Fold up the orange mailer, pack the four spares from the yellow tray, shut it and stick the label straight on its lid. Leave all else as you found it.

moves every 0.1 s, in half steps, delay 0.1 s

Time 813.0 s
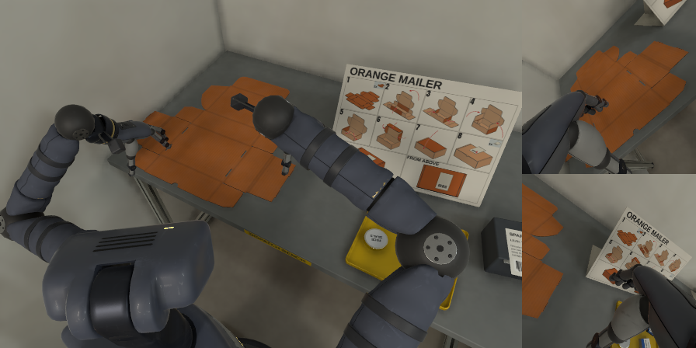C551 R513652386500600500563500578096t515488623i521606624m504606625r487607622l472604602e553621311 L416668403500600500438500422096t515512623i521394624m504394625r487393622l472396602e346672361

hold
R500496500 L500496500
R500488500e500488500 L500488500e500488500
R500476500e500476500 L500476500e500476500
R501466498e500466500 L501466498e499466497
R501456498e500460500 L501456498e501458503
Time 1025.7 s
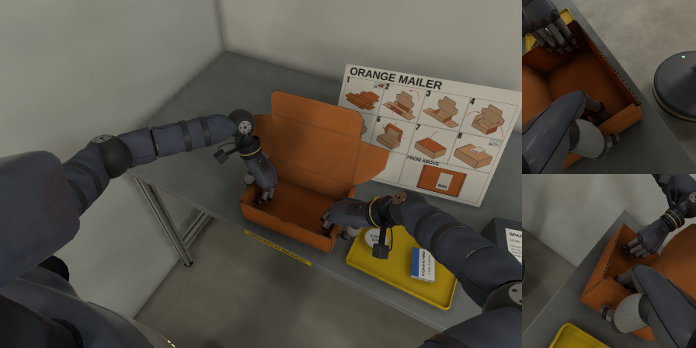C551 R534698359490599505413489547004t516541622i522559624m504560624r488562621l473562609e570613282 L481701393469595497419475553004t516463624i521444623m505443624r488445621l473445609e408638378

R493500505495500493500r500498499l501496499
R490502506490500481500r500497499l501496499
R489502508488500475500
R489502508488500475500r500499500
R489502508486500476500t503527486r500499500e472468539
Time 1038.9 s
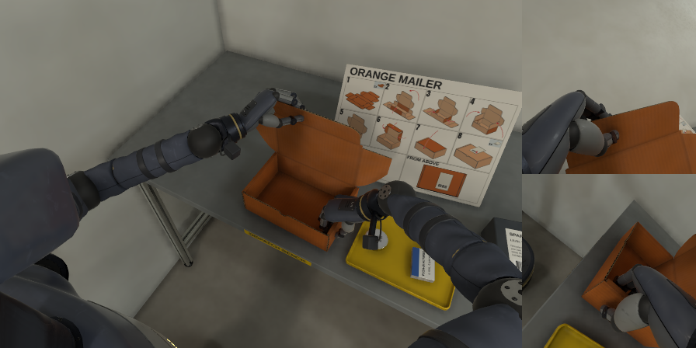C551 R533699361500600500411500546003t515541622i521560625m504559625r488557619l473558609e569615284 L512638403586547520468581451000t517459623i521443626m504448624r488451621l473448609e388658367

Ri499483493r500496498 L493526487535494478500
L494530490535494478500
L498534492534494480500t497488495i499513495r500502499l501501500
L498538495533492482500
L499530497520494488500
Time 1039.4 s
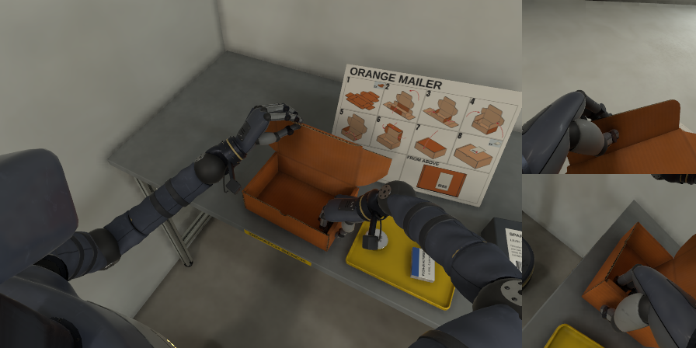C551 R533699361500600500411500546003t515541622i521560625m504559625r488557619l473558609e569615284 L510641400592521533486597478000t517458623i522443626m504447625r488450622l473448609e398681342

L501520503t496490496m500505498r501504498l502501499
hold
hold
L503514506500496500500e516508484
L503526504511496492500l501500500
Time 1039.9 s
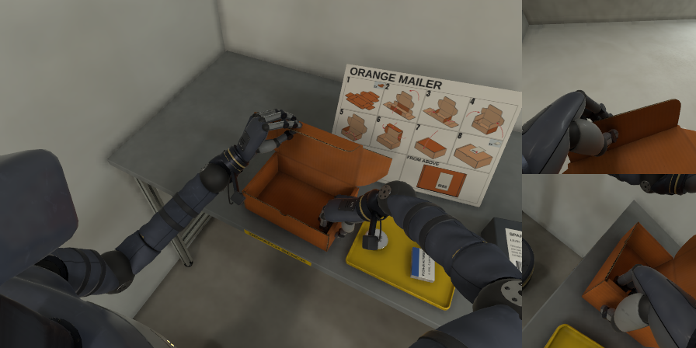C551 R533699361500600500411500546003t515541622i521560625m504559625r488557619l473558609e569615284 L510643399592512537492599488000t517457623i522444626m504446625r488449622l474448609e404685333

L501540503524494486500
L504550505528492481500
L505548507527492480500e554496482
L505534507517494486500i499509496r501508496e525494500
L502516508504496497500e505498503
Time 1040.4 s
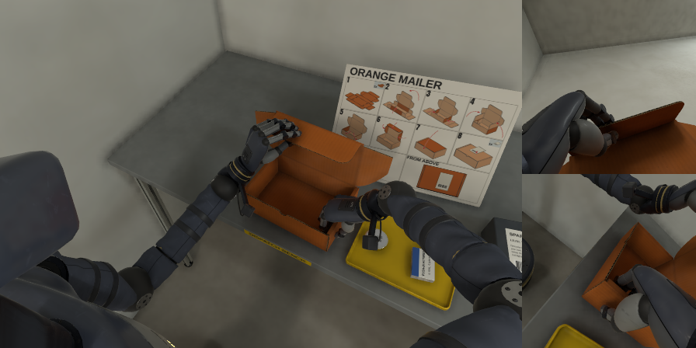C551 R533699361500600500411500546003t515541622i521560625m504559625r488557619l473558609e569615284 L510649399591492541505600508000t515460624i521447625m504446625r487446623l473446610e417687324

L501502507486500508500i499506497l501502499e479502505
L501492507473502515500e456504514
L501488507469502519500e446502523
L501486507467502518500e447496530
L502486508467502518500i500506498r502509495l500501500
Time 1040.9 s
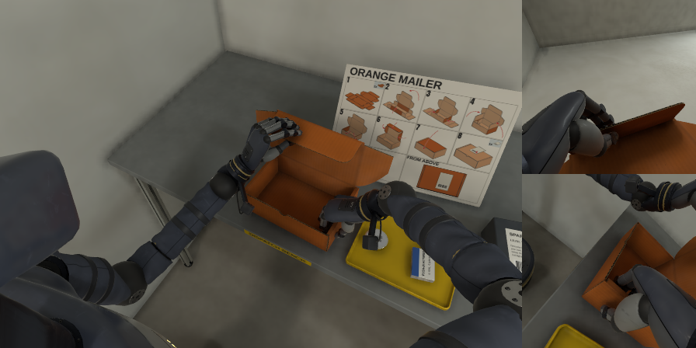C551 R533699361500600500411500546003t515541622i521560625m504559625r488557619l473558609e569615284 L510648400591502541498600499000t515460624i521447624m504446625r487446623l473446609e411687328

Rt499525488r501497499 L504486509467502518500
L505486512467502518500
L505486512468500517500r501507496
L505484512468500517500
L505486512470502518500t499490496i499504498m500503498r500505497
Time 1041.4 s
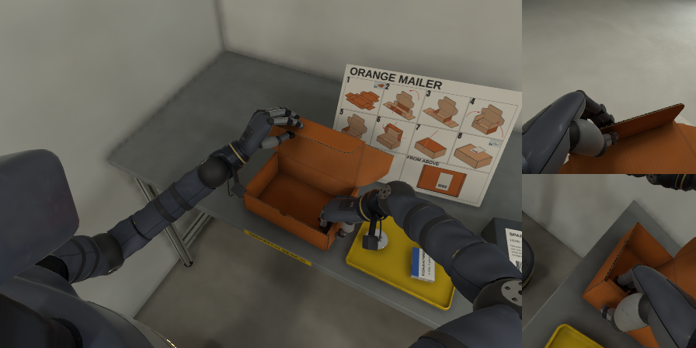C551 R533699361500600500411500546003t515541622i521560625m504559625r489558619l473558609e569615284 L511644401590527535482594472000t515460624i521447624m504447625r488447622l473447609e397680344

L503492511479502513500t500497499i500501500m500501500r500502499
L501498507486500508500t500501500i500499500m500499500r500499500l500499500
L501498503491500504500t500502500i500498500m500498500r500498500l500498500
L501498503494500503500t499500500i500500499m500500499r501500500l500499500
L502496505494500503500t500501500i500499500m500499500r501499500l500498500
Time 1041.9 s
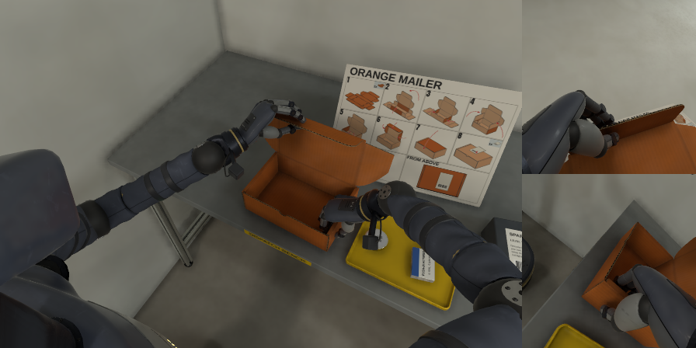C551 R533699361500600500411500546003t515541622i521560625m504559625r489558619l473558609e569615284 L512642403587542528472586457002t515462624i521446625m504445625r488445622l474446609e391669358

L503494504494500503500t500504500i500496500m500496500r501496500l500496500
L502494501494500503500t500513500i500485501m500487500r500486500l500486500
L499488497494502503500m500487500r499488500l500489500
L487472482491502504500i500491500r499491500
L471454466489500508500i500498500r499496500l499494500
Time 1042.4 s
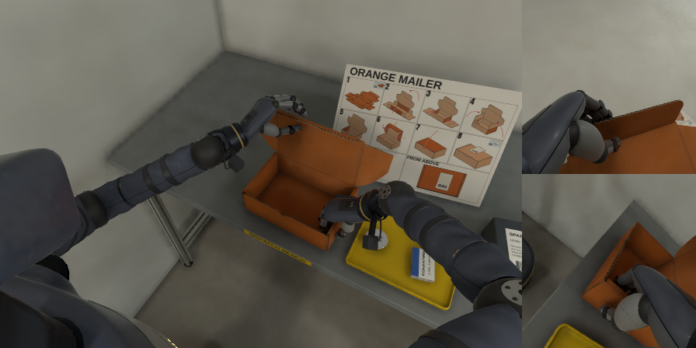C551 R533699361500600500411500546003t515541623i521560625m504559625r489558619l473558609e569615284 L512641403585546525469582452023t515472624i521434625m504434625r488434622l474434610e390665362

L448454467484500516500
L427468483482502524500e417402543
L415492506483502532500e407390536
R497500501 L414510523483500534500e411396520
L416518532483500534500
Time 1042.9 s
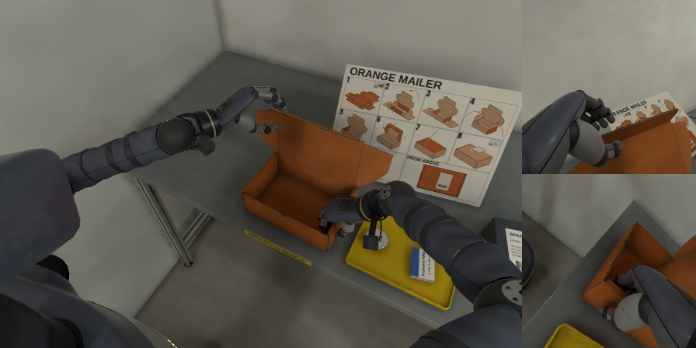C551 R533699361500600500411500546003t515541623i521560625m504559625r489558619l473558609e569615284 L497633398576563517456569442029t515475624i521431625m504431625r487430622l473428610e373645371

L420520534483500534500t500501500i500499500m500499500
L423530535488502534500
L429540538491502536500t500502500i500498500m500498500r500498500l500498500
L437552543496502537500
L446564544499504536500t500503500i500497500m500497500r500497500l500497500
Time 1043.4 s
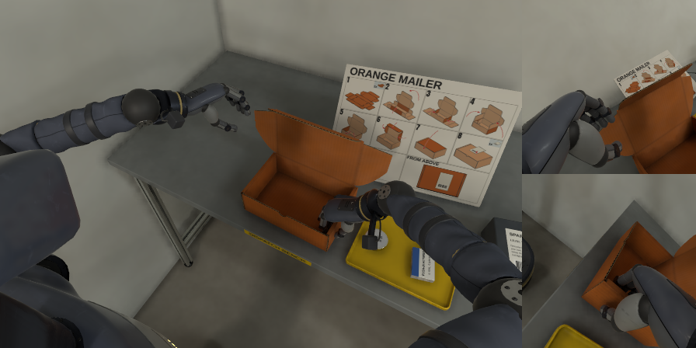C551 R533699361500600500411500546003t515541623i521560625m504559625r489558619l473558609e569615284 L476642407552585509438545435031t515476624i521430625m504430625r487430622l473428610e358626370

L455572544502506538500
Rt500525487i499482493m501492496r500498499 L459574546505506537500t500503500i500496500m500497500r500497500l500497500
L462572543506506535500
L465566538506504531500
L480540523506502519500
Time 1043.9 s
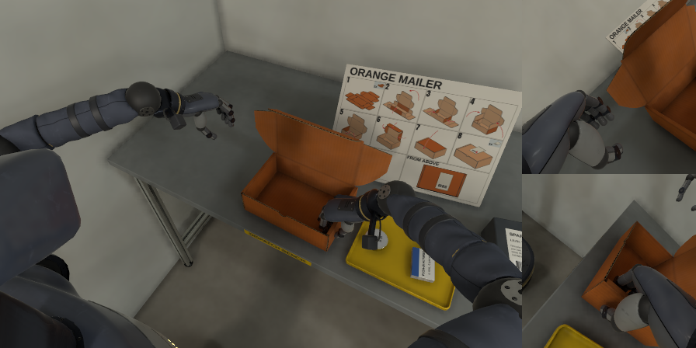C551 R533699361500600500411500546003t515541622i521560625m504559625r489558619l473558609e569615284 L462661419522597509424523439039t515480624i521426625m504426625r487426622l473424610e358625371

hold
L500500500
L499498497500500500500
hold
Rt500519491i499486495m500494497r500498499 L500500500
